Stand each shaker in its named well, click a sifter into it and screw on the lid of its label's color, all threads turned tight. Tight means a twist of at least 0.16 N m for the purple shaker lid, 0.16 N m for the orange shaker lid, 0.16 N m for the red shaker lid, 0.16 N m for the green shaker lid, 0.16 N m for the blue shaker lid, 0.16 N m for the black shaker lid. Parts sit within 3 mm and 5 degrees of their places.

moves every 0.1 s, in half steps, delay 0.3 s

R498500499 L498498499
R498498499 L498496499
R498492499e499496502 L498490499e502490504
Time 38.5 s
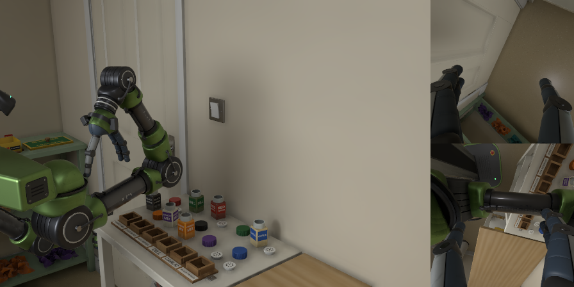C516 R422604559500600500549500587126t500425646i512574647m488574647e454625604 L380767725523588542457548424126t500575645i512426647m488426647e332704640

R500484497e500488500 L500482500e502482504
R498474496e500478500 L500474500e502470504
R498466496e500470500 L498464499e502462504
R497456498e499460502 L500454497e502452501
R498448499e499452502 L500446497e502446501
R498438499e499444502 L498438499e502442501
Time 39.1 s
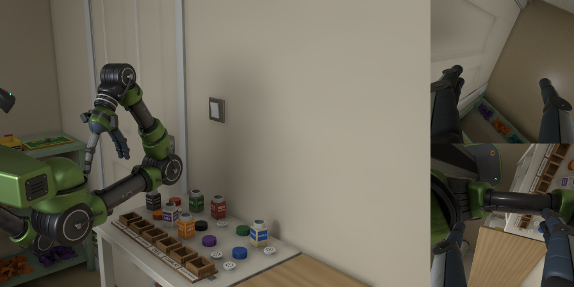C516 R422602559500600500549500587126t500425646i512574647m488574647e454623604 L380764725523588542457548423126t500575645i512426647m488426647e332702640

R498430499e497436500 L498430499e500442503
R498434499e499440502 L498434499e500442503
R497438498e499442502 L498436499e502442504
R497446498e499450502 L498444499e502442504
R500446497e499450502 L498444499e502442504
